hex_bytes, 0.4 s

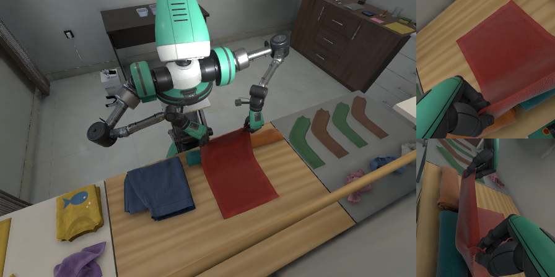R -23 776 579, 14 99 -3, 97 -14 -19, 0, tips 18 39 124, 23 56 127, 5 52 126, -12 47 121, -28 49 110. L 202 777 657, -23 91 34, -33 -40 86, 0, tips 14 -40 125, 21 -51 126, 3 -48 126, -12 -47 122, -28 -49 109. Base. Camera 1738, 1 80 61, 100 -1 0

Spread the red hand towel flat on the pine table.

7D37EF9397D980D7CCFFF8008008008008008008008008008008008008008008007F07749017DA7F97F8FFF800800800800800800800800800800800800800800800800800800
